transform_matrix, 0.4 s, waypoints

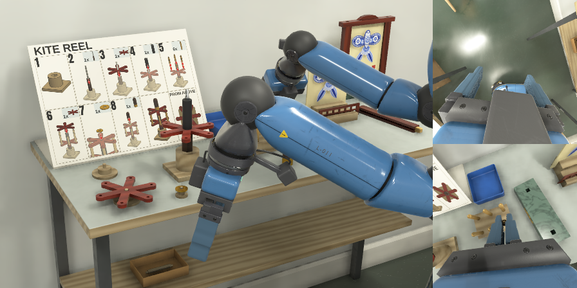R 423 -507 120, 21 -55 -81, -94 -35 0, 10. L 561 171 155, 26 -4 -97, -14 -99 0, 94. Base. Camera 525 1033 675, 2 -92 -40, -100 -3 1
right matrix: 0.281 -0.937 0.209 0.423 -0.759 -0.350 -0.549 -0.507 0.588 -0.004 -0.809 0.120; gripper: 0.010
left matrix: 0.956 -0.142 0.258 0.561 -0.136 -0.990 -0.041 0.171 0.261 0.004 -0.965 0.155; gripper: 0.094
base: 0.000 0.000 0.000

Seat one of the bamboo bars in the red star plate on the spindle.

right matrix: 0.281 -0.937 0.210 0.464 -0.757 -0.350 -0.551 -0.501 0.590 -0.004 -0.808 0.178; gripper: 0.000
left matrix: 0.956 -0.142 0.258 0.561 -0.136 -0.990 -0.041 0.171 0.261 0.004 -0.965 0.154
